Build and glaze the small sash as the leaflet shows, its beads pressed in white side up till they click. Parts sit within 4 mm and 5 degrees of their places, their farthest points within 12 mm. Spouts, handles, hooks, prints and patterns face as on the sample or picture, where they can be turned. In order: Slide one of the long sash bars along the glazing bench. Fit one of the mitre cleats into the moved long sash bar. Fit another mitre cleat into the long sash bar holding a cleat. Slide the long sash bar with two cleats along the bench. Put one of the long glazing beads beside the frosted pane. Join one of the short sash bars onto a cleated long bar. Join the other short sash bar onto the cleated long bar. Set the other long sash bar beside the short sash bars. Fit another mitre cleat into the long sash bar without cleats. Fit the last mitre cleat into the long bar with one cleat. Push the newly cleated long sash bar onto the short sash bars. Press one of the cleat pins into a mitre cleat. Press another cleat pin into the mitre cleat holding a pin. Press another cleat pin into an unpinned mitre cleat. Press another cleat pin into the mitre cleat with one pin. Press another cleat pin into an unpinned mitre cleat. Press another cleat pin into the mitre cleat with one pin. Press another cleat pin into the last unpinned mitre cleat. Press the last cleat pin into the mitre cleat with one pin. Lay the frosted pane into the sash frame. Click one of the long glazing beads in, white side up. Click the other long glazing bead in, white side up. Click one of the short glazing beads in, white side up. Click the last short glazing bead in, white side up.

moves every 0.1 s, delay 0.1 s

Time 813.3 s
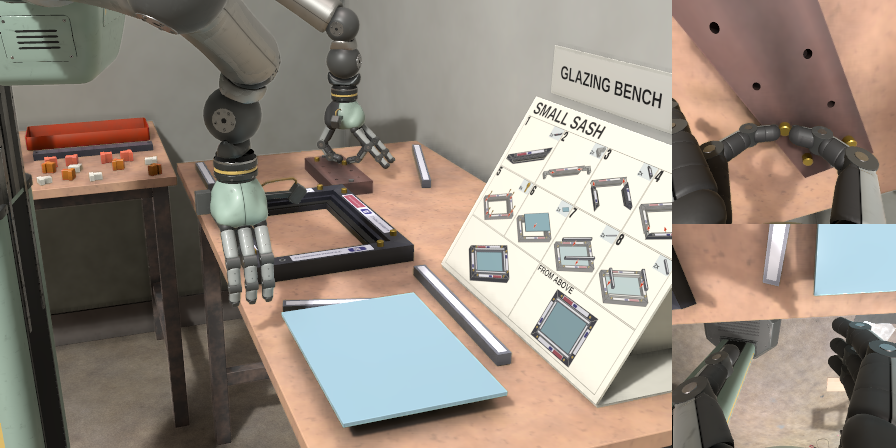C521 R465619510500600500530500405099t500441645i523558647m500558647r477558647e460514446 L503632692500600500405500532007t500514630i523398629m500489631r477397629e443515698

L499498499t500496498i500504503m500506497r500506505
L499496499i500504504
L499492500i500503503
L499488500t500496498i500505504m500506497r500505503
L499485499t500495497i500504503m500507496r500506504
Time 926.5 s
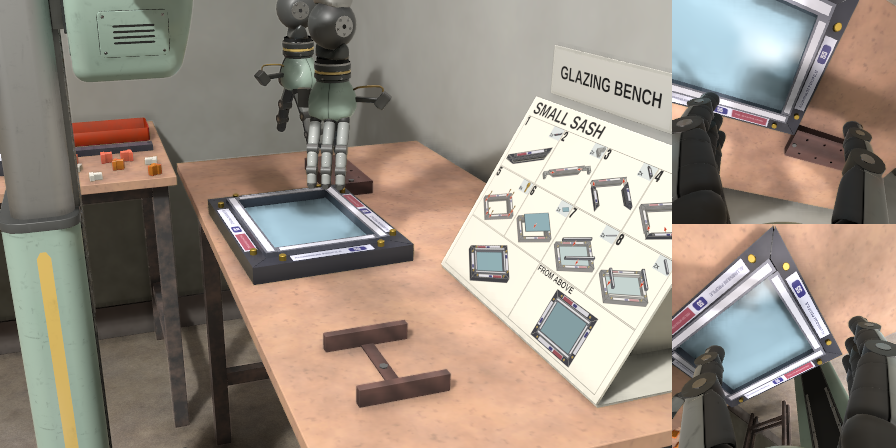C521 R498597573500600500481500402126t500424645i523574647m500574647r477574646e526495514 L480598630500600500445500583126t500575645i523426647m500426647r477426647e461495694

B468499501
B455499501
B451499501
B455499501
B466499501
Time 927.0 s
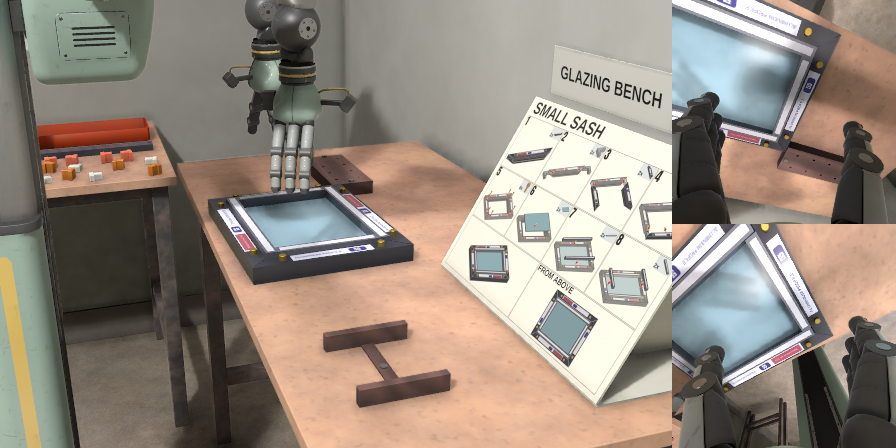C521 R477597567501600500482500402126t500424645i523574647m500574647r477574646e504495508 L460597624501600500445500583126t500576645i523426647m500426647r477426647e439495687

B483500500
hold
R505502502
hold
hold
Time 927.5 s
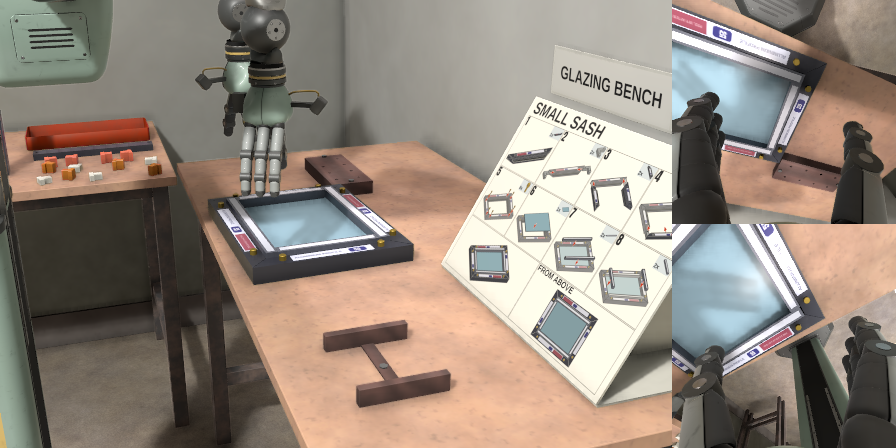C521 R473598565500600500482500402126t500424645i523574647m500574647r477574646e500495506 L455598623500600500445500583126t500576645i523426647m500426647r477426647e435495685

hold
hold
hold
hold
hold
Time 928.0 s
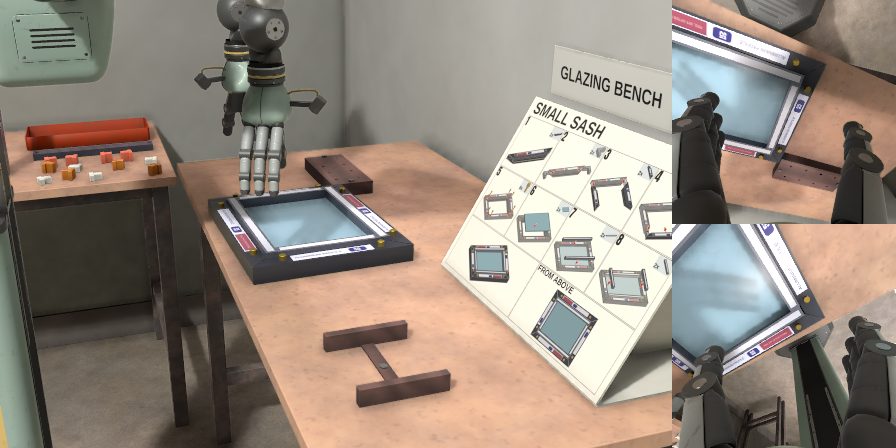C521 R472597565500600500482500402126t500424645i523574647m500574647r477574646e500495506 L454597622500600500445500583126t500576645i523426647m500426647r477426647e435495685

R505503505500498500500i500499500m500499500r500499500 L499501499501508500500t500499500i500501500m500501500r500501500
R511507511500495500500t500504500i500496500m500496500r500495500 L497503499501516501500t500496500i500504500m500505500r500505500
R519513519500491500500t500508500i500493500m500493500r500492500 L496505500502524501500t500493500i500507500m500508500r500508500
R527518526500488500500t500510500i500491500m500491500r500490500 L496506500503529501500t500491500i500509500m500509500r500510500
R531520530500486500500t500510500i500490500m500490500r500490500 L496507500503533501500t500490499i500510499m500510499r500510499e509500491
